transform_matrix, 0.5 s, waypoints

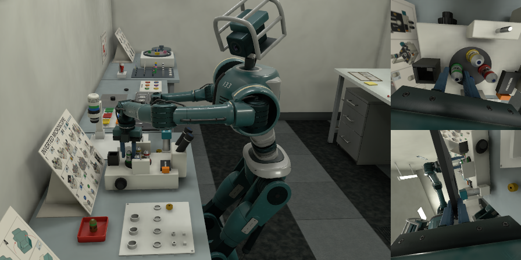R 400 -316 182, 2 100 -1, 0 -1 -100, 10. L 507 -4 115, -1 0 -100, -99 17 1, 33. Base. Camera 367 1456 847, -8 -92 -39, -100 8 3
right matrix: 1.000 0.005 0.023 0.400 -0.023 -0.012 1.000 -0.316 0.005 -1.000 -0.012 0.182; gripper: 0.010
left matrix: -0.170 -0.985 -0.011 0.507 -0.985 0.170 -0.004 -0.004 0.006 0.010 -1.000 0.115; gripper: 0.033
base: 0.000 0.000 0.000

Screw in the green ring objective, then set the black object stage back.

right matrix: 1.000 0.021 0.023 0.400 -0.023 0.017 1.000 -0.315 0.021 -1.000 0.017 0.184; gripper: 0.000
left matrix: 0.771 -0.636 -0.008 0.506 -0.636 -0.771 -0.005 -0.004 -0.003 0.009 -1.000 0.116
